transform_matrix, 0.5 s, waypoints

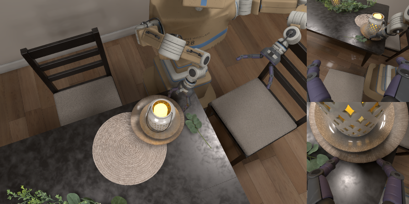R 359 -218 26, 16 -43 -89, -94 -35 0, 96, tips 0 -56 145, 0 57 146. L 429 117 237, 23 -76 -61, -92 -37 11, 126, tips 0 97 130, 0 -96 132. Camera 845 -533 1294, -38 14 -91, 35 94 0
right matrix: 0.314 -0.936 0.163 0.359 -0.833 -0.353 -0.426 -0.218 0.456 -0.002 -0.890 0.026; gripper: 0.096; thumb: 0.000 -0.056 0.145; index: 0.000 0.057 0.146
left matrix: 0.315 -0.921 0.230 0.429 -0.538 -0.373 -0.756 0.117 0.782 0.114 -0.613 0.237; gripper: 0.126; thumb: 0.000 0.097 0.130; index: 0.000 -0.096 0.132

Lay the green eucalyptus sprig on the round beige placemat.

right matrix: 0.309 -0.937 0.165 0.389 -0.830 -0.350 -0.434 -0.307 0.465 -0.003 -0.886 0.026; gripper: 0.082; thumb: 0.000 -0.056 0.146; index: 0.000 0.054 0.146
left matrix: 0.309 -0.924 0.226 0.430 -0.541 -0.366 -0.757 0.117 0.782 0.111 -0.613 0.237; index: 0.000 -0.097 0.132
